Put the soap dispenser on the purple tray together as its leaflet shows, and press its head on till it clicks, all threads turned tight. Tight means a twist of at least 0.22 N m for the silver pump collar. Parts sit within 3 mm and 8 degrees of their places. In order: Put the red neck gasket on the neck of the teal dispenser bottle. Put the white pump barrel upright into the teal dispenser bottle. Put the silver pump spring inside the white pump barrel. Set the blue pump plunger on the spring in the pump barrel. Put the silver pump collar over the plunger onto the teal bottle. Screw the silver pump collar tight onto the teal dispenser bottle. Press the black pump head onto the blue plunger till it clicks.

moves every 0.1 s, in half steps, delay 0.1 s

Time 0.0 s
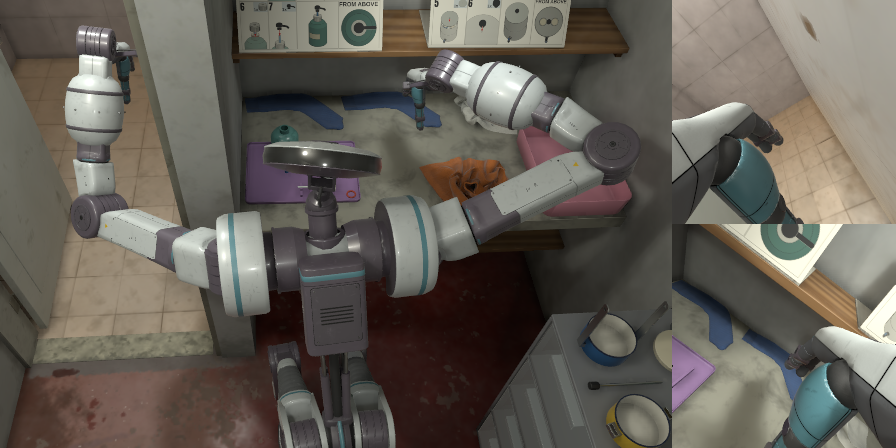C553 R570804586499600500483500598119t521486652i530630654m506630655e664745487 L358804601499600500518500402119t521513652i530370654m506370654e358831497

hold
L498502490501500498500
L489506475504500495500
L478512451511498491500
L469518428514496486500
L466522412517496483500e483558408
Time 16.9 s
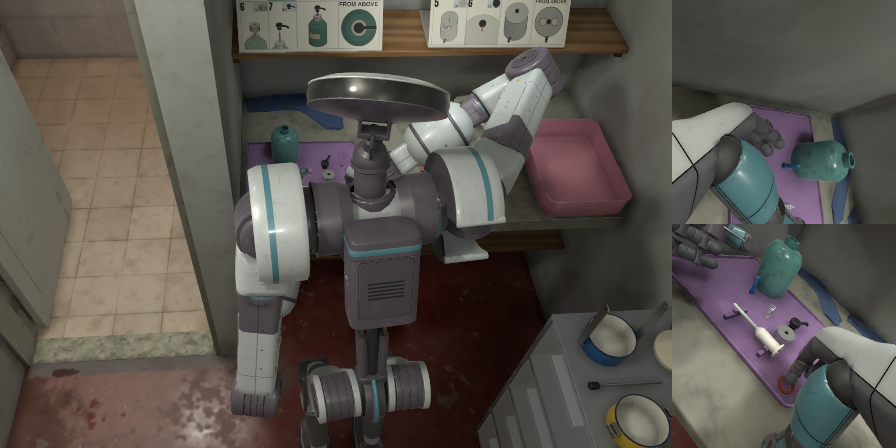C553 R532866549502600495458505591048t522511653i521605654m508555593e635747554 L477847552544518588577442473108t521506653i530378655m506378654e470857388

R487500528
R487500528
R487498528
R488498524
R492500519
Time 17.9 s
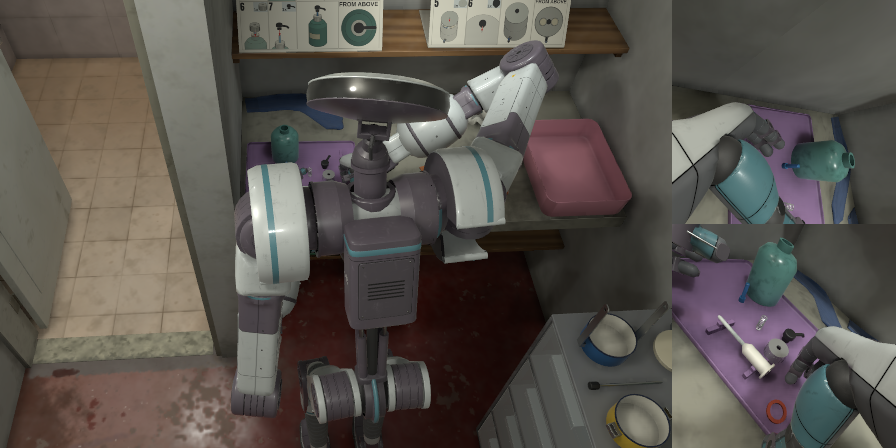C553 R527865559502600495458505591048t522511653i521605654m508555593e631744556 L477847552544518588577442473108t521506653i530378655m506378654e470857388

R501478498
R501484498
hold
hold
hold
R510492501499496494500
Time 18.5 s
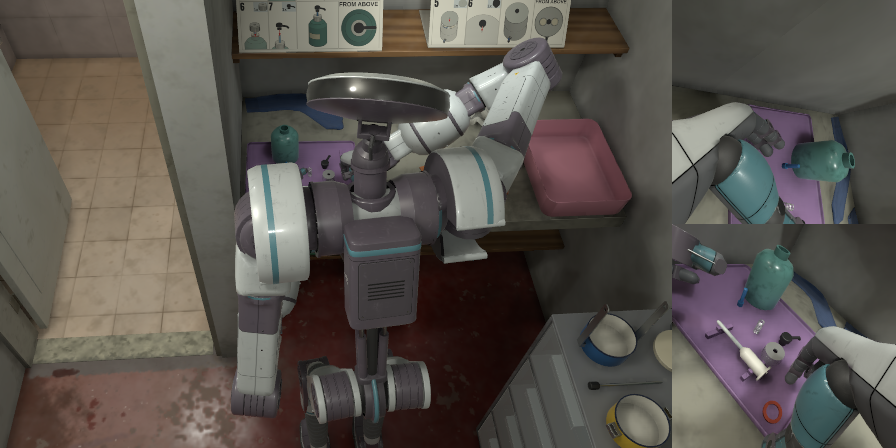C553 R528862558501600495458505591048t522511653i521605654m508555593e633742556 L477847552544518588577442473108t521506653i530378655m506378654e470857388

R526480501499490489500
R547462503496482483500
R566450503495474478500
R580438504496470471500e542410465
R590432505494466466500e565432450
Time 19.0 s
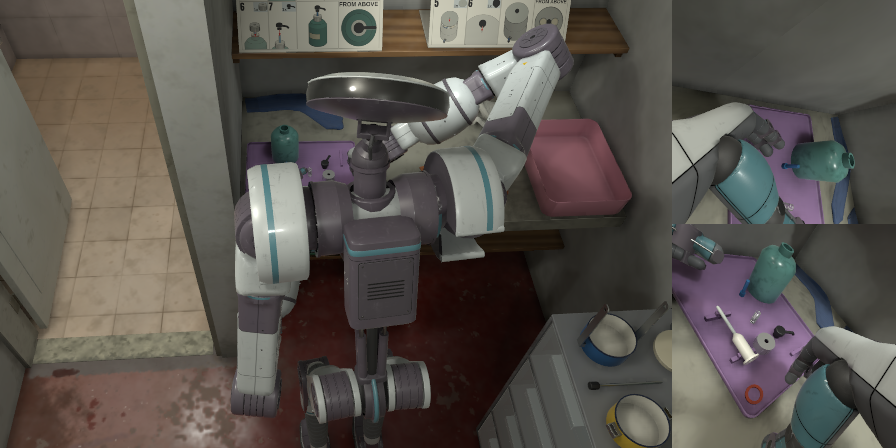C553 R540853559517598495446513583048t522511653i521605654m508555593e639724550 L477846552544518588577442473108t521506653i530378655m506378654e470857388

R596426504493462465500e559422445
R600424502492462462500e536400447 Le502500501
R601426501492464462500e522396445
R599426500491468467500
R600436492487488481500
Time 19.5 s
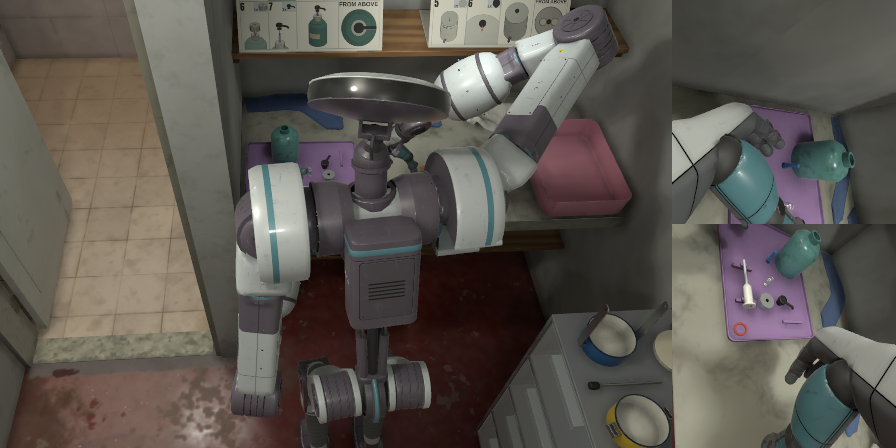C553 R565834560545589500430535562048t522511653i521605654m508555593e650705538 L477846552544518588577442473108t521506653i530378655m506378654e470856388

R601446485483510499500
R582464480483528514500
R560482477484540523500
R542496478484546528500
R529502480486546530500
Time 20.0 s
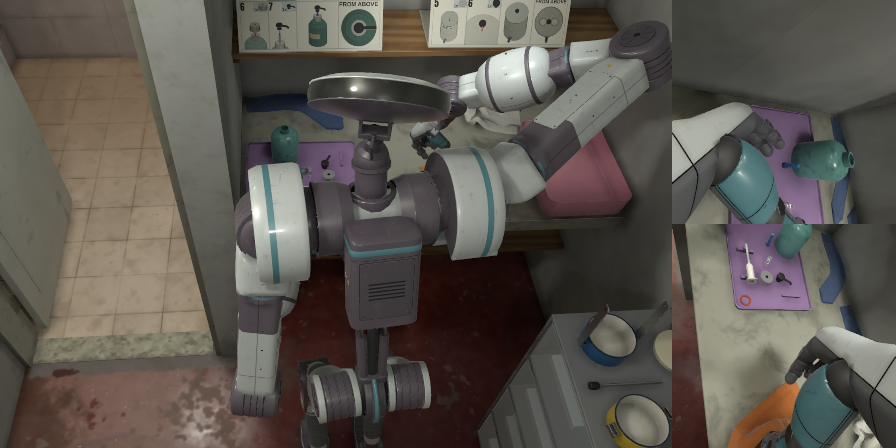C553 R588822554541590484435541564048t522511653i521605654m508555593e673701512 L477847552544518588577442473108t521506653i530378655m506378654e470856388

R524506481488542527500e579594412
R522506480489540525500e571608408
R518508481492534522500
R512506486495526519500
R505504491496520515500
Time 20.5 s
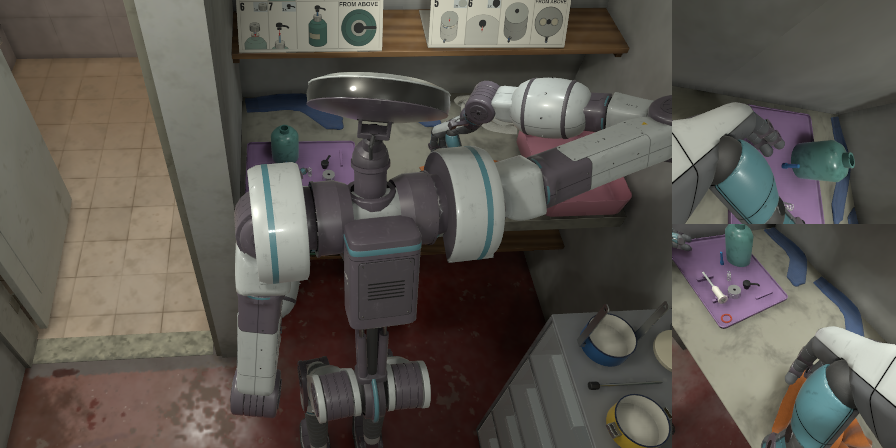C553 R593824548506594465454534582048t522511653i521605654m508555593e694728486 L477846552544518588577442473108t521506653i530378655m506378654e470856388

R502504491494516513500
R505504491496516515500e508640434
R501506490493518520500e500650425
R496508486491520529500e488638420
R482508490493518536500
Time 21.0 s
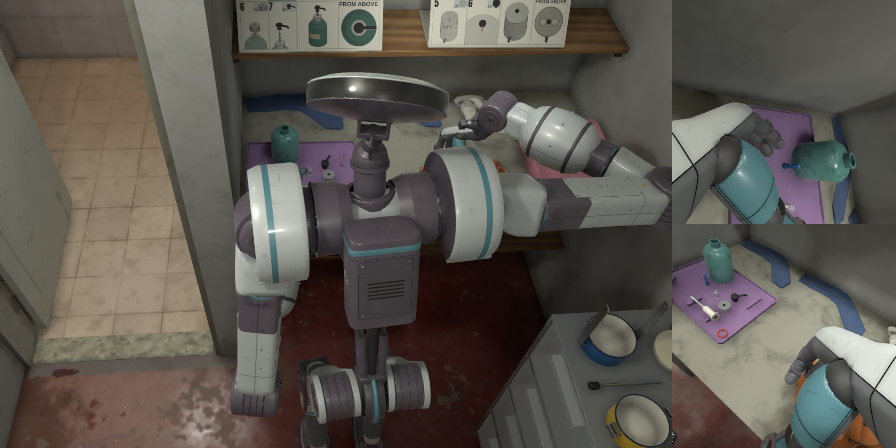C553 R593825545484591461464531588048t522511653i521605654m508555593e698765467 L477847552544518588577442473108t521506653i530378655m506378654e470857388

R460512498493506543500
R437510507497494547500
R423512514504484539500
R416516516510480529500e471560541
R410522514515484513500e460574548
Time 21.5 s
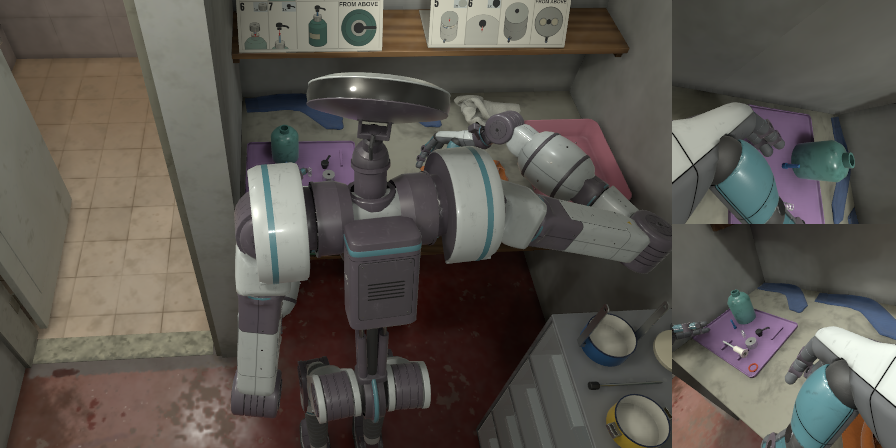C553 R579827545451577458455519587048t522511653i521605654m508555593e693787459 L477847552544518588577442473108t521506653i530378655m506378654e470856388

R406532507521490494500e443598546
R407538503525496479500e435594550
R415544499527502465500e436580558
R422544497529506456500e426576563
R423548498530508455500e407588565
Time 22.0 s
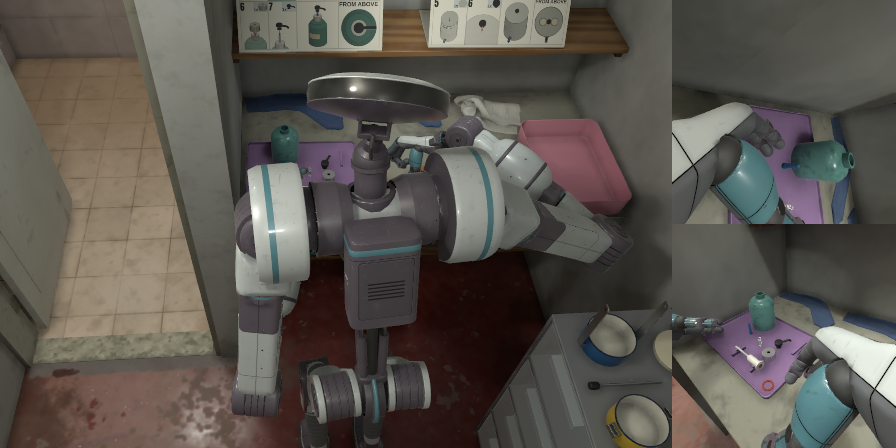C553 R555837548463587468448509585048t522511653i521605654m508555593e678810473 L477846552544518588577442473108t521506653i530378655m506378654e470857388

R424548497530510455500
R433552496526508462500
R443552497520506470500
R460554495512504479500
R471550497509502486500
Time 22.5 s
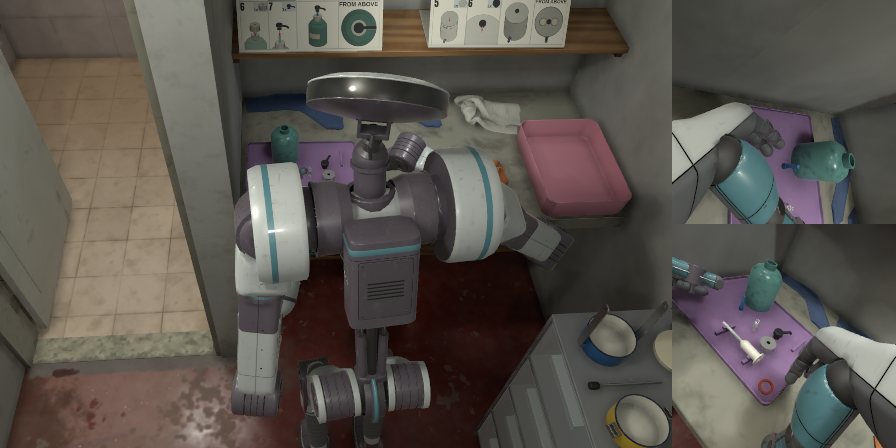C553 R537851548496600491457506590048t522511653i521605654m508555593e652832487 L477847552544518588577442473108t521506653i530378655m506378654e470857388

R481544497
R488534498
R494518498
hold
hold
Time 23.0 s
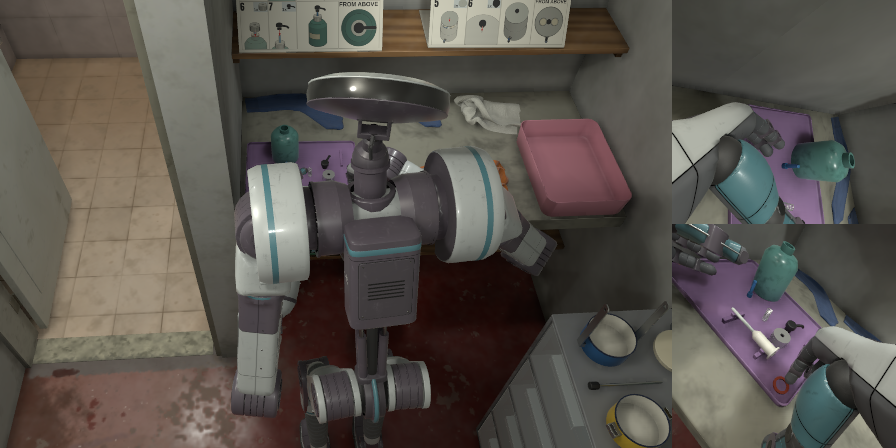C553 R532861548502600495458506591048t522511653i521605654m508555593e646838486 L477847552544518588577442473108t521506653i530378655m506378654e470857388

R502500501
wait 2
R500506500
R501516498
R500522497
R500522500
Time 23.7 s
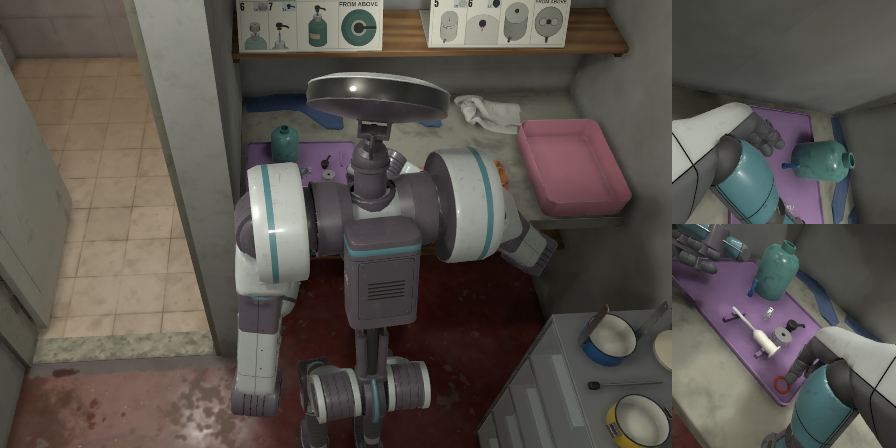C553 R532863548502600495458506591048t522511653i521605654m508555593e646838485 L477847552544518588577442473108t521506653i530378655m506378654e470857388

R500516500
R500508500
R500504500
hold
hold
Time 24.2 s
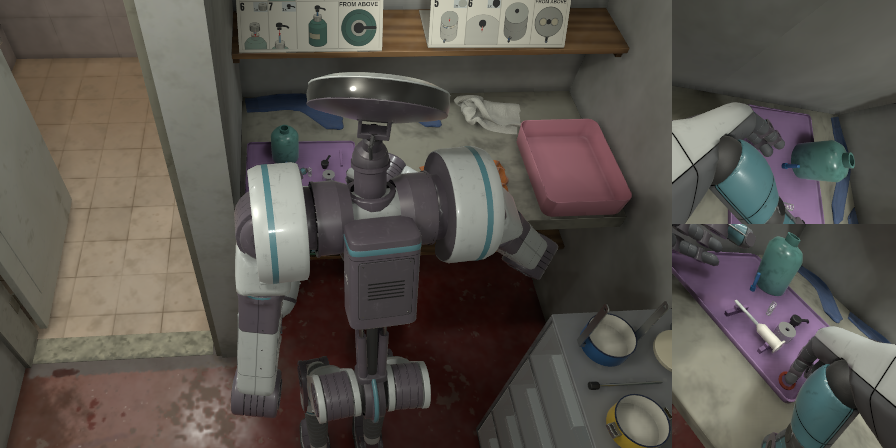C553 R532866548502600495458505591048t522511653i521605654m508555593e646838483 L477847552544518588577442473108t521506653i530378655m506378654e470857388

hold
R499500502
R498502506
R494502513
R492500516e490500518
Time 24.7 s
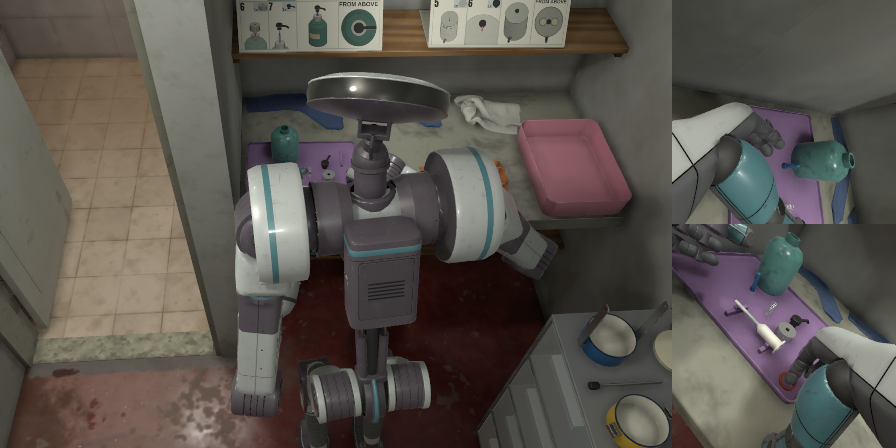C553 R532866548502600495458505591048t522511653i521604654m508555593e646838484 L477846552544518588577442473108t521506653i530378655m506378654e470857388

R489500522498500499500
R488500527
R487500528498500499500i500501500
R488500527
R489500525498500499500
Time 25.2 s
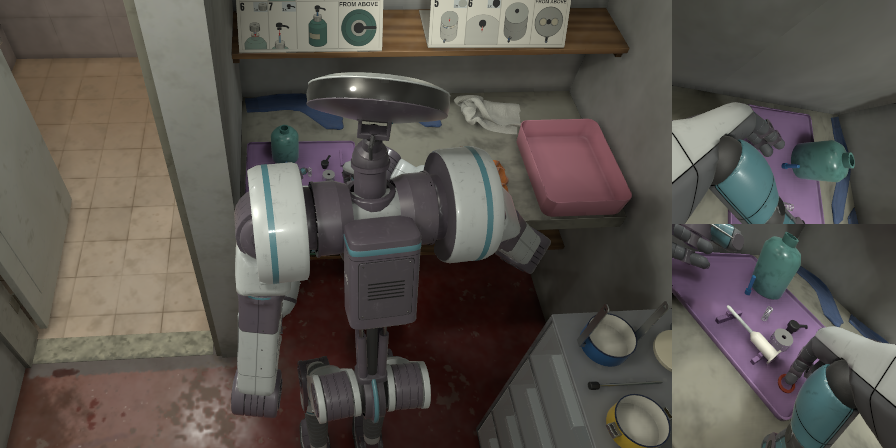C553 R529866555503600494458507591048t522511653i521605654m508555593e641839490 L477847552544518588577442473108t521506653i530378655m506378654e470857388

R491500521
R493500515i500501501
R495500509i500502501
R497496503
R500490500t500501500i500500499
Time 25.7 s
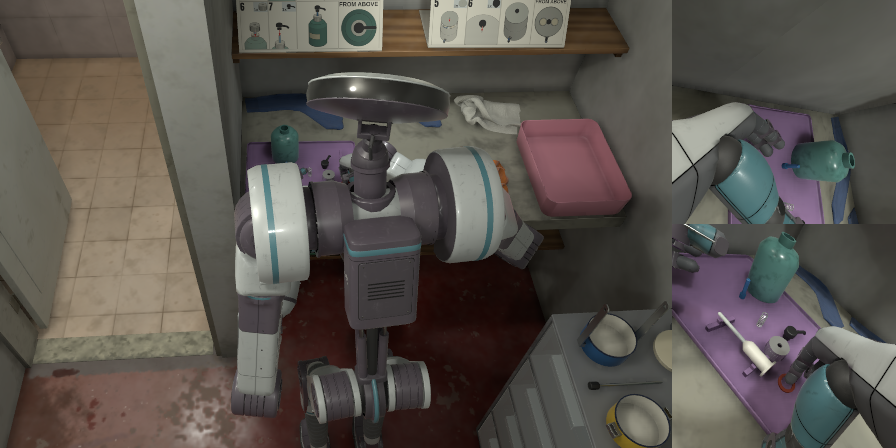C553 R527866559503600493458507591049t522511653i521605655m508555593e639840492 L477847552544518588577442473108t521506653i530378655m506378654e470857388

R499482504t500505494i500495494
R498478512502502501500t501509486i501492489
R496486520506502502500t502511481i502491485
R496498530509502505500t502508486i503491486
R496506533512504505500t501508493i502491491
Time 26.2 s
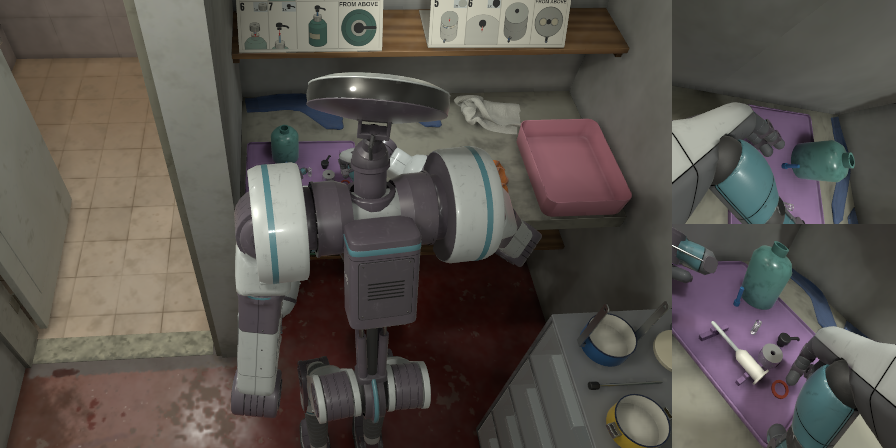C553 R526862562502600496459504591032t524523637i523595641m508555593e637839494 L477847552544518588577442473108t521506653i530378655m506378654e470857388

R497508534513504506500i502491497
R495508527510502506500t500502500i501497500
R496506520509502505500i500496500
R498504512t500501500i500498500
R500502503t500504500e504496501
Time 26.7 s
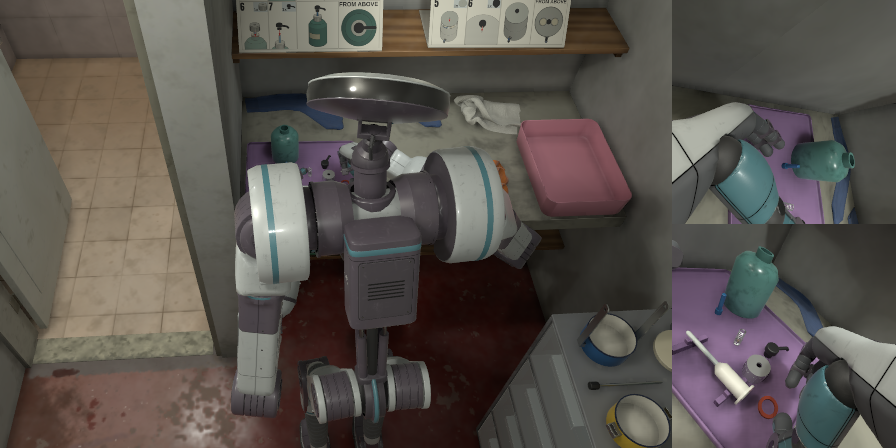C553 R526864570498600505462494592022t524528633i525586636m508555593e637840493 L477847552544518588577442473108t521506653i530378655m506378654e470857388

Rt500502499i500498499m500500499
Rt500506499i501494498m500500497
R498502499t500502500i500501500m500499500 L500500500
R497510497t500502500i500499500m500499500
R493520496t500499501i500503501m500500502
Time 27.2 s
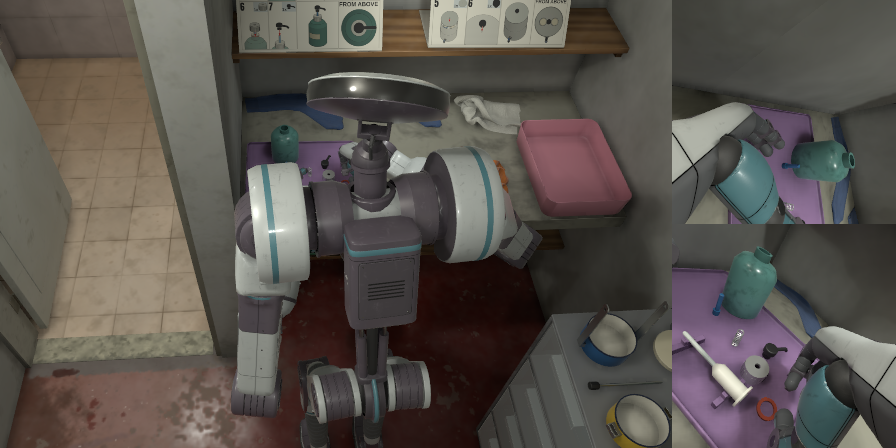C553 R525864571497600506462494592014t524533633i526582635m508554592e638840492 L477846552544518588577442473108t521506653i530378655m506378654e470857388

R491526495
R493526496
R497522497
R500518500t500502500i500498500
R500510500t500505500i500495500
